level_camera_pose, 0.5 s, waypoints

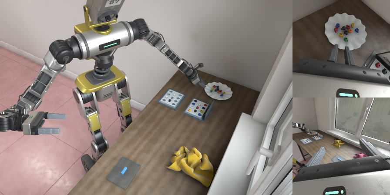R -310 726 639, 100 7 7, 9 -36 -93, 110. L 435 1026 1287, 73 68 6, 8 0 -100, 21. Base. Camera 1821, 3 67 74, 100 -4 0
R423682410600507507509464407110 L609756572573568506508500400021 B500500500

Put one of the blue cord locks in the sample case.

L632759582574567494492500400021
